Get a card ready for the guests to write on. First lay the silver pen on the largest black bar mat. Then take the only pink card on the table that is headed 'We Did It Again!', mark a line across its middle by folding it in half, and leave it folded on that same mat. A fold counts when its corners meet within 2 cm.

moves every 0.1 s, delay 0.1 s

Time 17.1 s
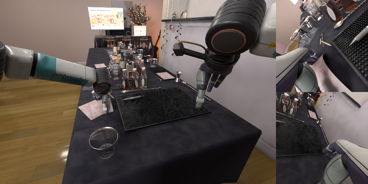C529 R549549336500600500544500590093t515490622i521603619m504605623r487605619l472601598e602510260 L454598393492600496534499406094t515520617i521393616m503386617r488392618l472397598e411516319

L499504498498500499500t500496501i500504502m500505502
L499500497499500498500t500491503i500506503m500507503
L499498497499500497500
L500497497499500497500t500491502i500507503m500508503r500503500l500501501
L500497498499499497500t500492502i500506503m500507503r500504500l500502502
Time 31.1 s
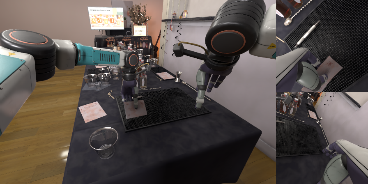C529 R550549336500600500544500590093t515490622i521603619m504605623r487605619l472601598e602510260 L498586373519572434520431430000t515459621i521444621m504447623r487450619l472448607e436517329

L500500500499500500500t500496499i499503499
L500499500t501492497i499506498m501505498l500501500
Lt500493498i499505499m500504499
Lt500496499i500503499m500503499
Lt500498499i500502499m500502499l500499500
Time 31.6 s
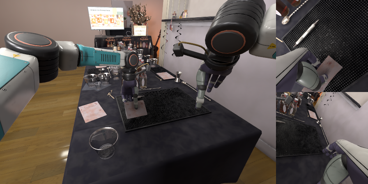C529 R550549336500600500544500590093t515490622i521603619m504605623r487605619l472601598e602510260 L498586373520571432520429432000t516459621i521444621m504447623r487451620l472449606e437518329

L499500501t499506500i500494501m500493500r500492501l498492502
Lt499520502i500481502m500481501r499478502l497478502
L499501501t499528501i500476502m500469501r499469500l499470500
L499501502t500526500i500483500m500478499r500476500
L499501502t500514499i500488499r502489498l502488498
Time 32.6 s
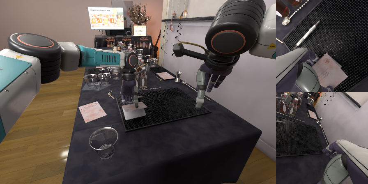C529 R550549336500600500544500590093t515490622i521603619m504605623r487605619l472601598e602510260 L497587375520571432520429432059t515489622i521416623m504416623r487416620l472415605e438519330

L499500502
L499500502
L498500505
L498500508501500500500
L497499511502500500500
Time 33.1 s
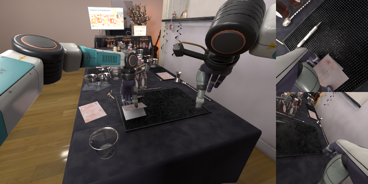C529 R550549336500600500544500590093t515490622i521603619m504605623r487605619l472601598e602510260 L497588377520571432520429432058t515488622i521416623m504416623r487416620l472415605e439520330

L496499514502500501500
L495499516502500501500
L495499516503500501500
L495498516503500501500
L496497515503500501500
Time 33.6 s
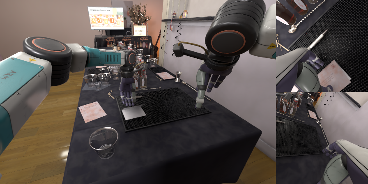C529 R550549336500600500544500590093t515490622i521603619m504605623r487605619l472601598e602510260 L495588385519574435521433429058t515488622i521416623m504416623r487416620l472415605e444521331

L500496509506500501500
L502494503509500502500
L504491499512500504500
L506490497515500505500
L507489495517500505500
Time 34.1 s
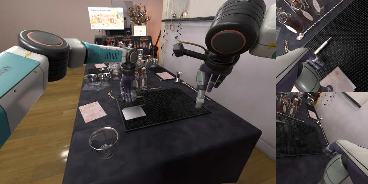C529 R550549336500600500544500590093t515490622i521603619m504605623r487605619l472601598e602510260 L495585389514584448523446419058t515488622i521416623m504416623r487416620l472415605e443518330

L507488494517500504500
L508489495515500504500
L507491496512500503500
L505494497509500502500e497493497
L502496498506500502500e498498499
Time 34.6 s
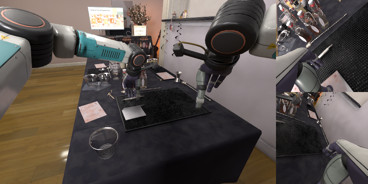C529 R550549336500600500544500590093t515490622i521603619m504605623r487605619l472601598e602510260 L499580388508596473526472408058t515488622i521416623m504416623r487416620l472415605e438507327

L500498499
hold
hold
L499499499498500499500t500503500i500498500m500498500r500497500l500498499
L498499497495499498500t500507500i500494500m500494500r500494500l500495498
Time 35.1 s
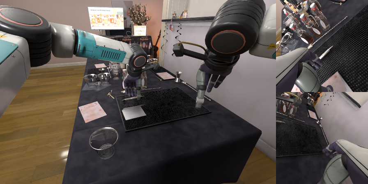C529 R549549336500600500544500590093t515490622i521603619m504605623r487605619l472601598e602510260 L499580387507597477527476407058t515488622i521416623m504416623r487416620l472415605e438507326

L497500495492499497500t500510500i500491499m500491500r500491500l500492497
L496500494490498497500t500511500i500490498m500489500r500490500l500491497
L494500493488498497500t500510500i500491498m500490500r500491500l500492497
L494500493488498496500t500506500r500493499
L495500493488498496500
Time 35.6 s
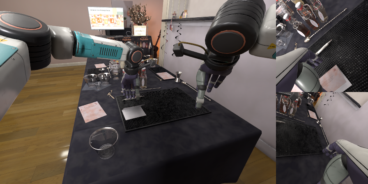C529 R550549336500600500544500590093t515490622i521603619m504605623r487605619l472601598e602510260 L497580384513591460528458414085t515502622i521403621m504402623r487403620l472403601e437509327

L495501493488498496500
L496501494490498497500
L497503496494499498500
L499506495497500499500
L500508494
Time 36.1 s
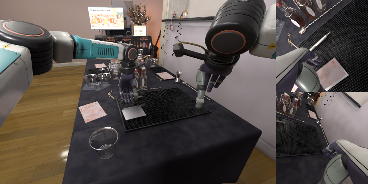C529 R550549336500600500544500590093t515490622i521603619m504605623r487605619l472601598e602510260 L495581381519582446527442423088t515504622i521402621m504401623r487400619l472402600e436513328

L501510495
L501510496
L501510496
L501508496
L501504498
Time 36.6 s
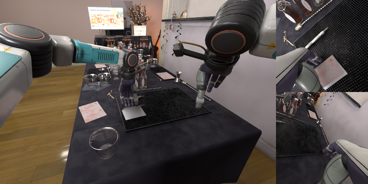C529 R550549336500600500544500590093t515490622i521603619m504605623r487605619l472601598e602510260 L496586378519581445527442423088t515504622i521402621m504401623r487400619l472402600e435514328

L500501499
hold
hold
L500500500t500499500i500502501m500501500r500503500l500501501
L500502500t500495500i500505501m500505500r500507500l500504502
L500503501t500492500i500508502m500508500r500510500l500506503
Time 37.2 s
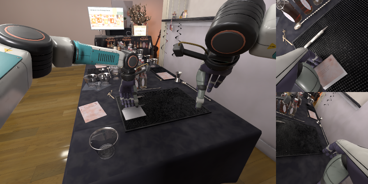C529 R550549336500600500544500590093t515490622i521603619m504605623r487605619l472601598e602510260 L496587378519581445527442423087t515503622i521403621m504402623r487402619l472403601e435515328

L499503502t500489500i500509502m500510500r500511500l500508503
L499502503t500489500i500509501m500511500r500506500l500509503
L499502503t500491500i500507501m500505500r500506500l500507502
L499502503t500497500i500505500m500505500r500504500
L498502503t501500500l500499500
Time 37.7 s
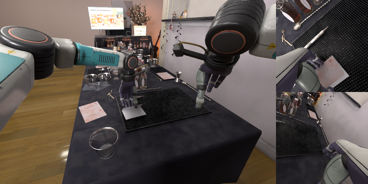C529 R550549336500600500544500590093t515490622i521603619m504605623r487605619l472601598e602510260 L495589379519581445527442423062t515491622i521415623m504414623r487414619l472414605e436516329

L499502502t500499500m500503500
Lt500496500l500499500
L500500500i500502500m500502500r500503500l500503501
Lt500490499i500505500m500504500r500506500l500507502
Lt501486498i500508500m500505499r500507500l500508502
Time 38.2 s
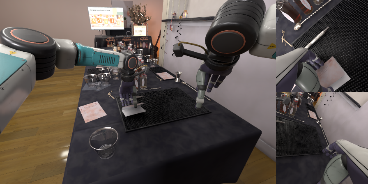C529 R550549336500600500544500590093t515490622i521603619m504605623r487605619l472601598e602510260 L495589380519582445527442423059t515491622i521418623m504417623r487418619l472415605e436516329

Lt501489499i500506500l501507501
Lt500495500m500503500r500504500
Lt500499500i500502500r500504500l500503501
L500499499t499500500r500502500l500503501
L500498498t500505500i500496500m500495500r500495501l500496500
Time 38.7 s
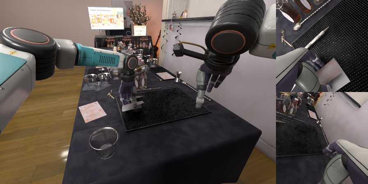C529 R550549336500600500544500590093t515490622i521603619m504605623r487605619l472601598e602510260 L495590380519581445527442423047t515483622i521422623m504422623r487425619l472423607e436516329

L501497497t500513501i500487500m500486501r500486501l500487497
L501497496t500514500i500483498m500482500r500480500l500483495
L501497496t500515500i500486498
L501497496m500490499r500489499l500492497
L501497497t500504500i500497499m500491499l500495498
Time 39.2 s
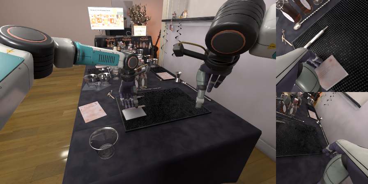C529 R550549336500600500544500590093t515490622i521603619m504605623r487605619l472601598e602510260 L496588378519582445527442423080t515501622i521405622m504407623r487406620l472408603e436515328

L501497497
L501495497m500494500
L499490501m500496500
L498485504501500500500m500501500
L500484505504500501500m500503500
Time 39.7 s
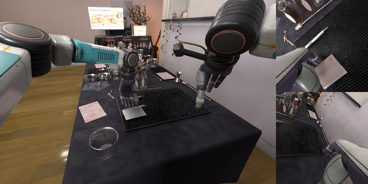C529 R550549336500600500544500590093t515490622i521603619m504605623r487605619l472601598e602510260 L496585378519582446527442423087t515503622i521403621m504399623r487402619l472404601e435514328

L502485505508500503500
L503490502512500505500
L503494499515500505500m500501500
L503496498514500505500
L502497499512500504500
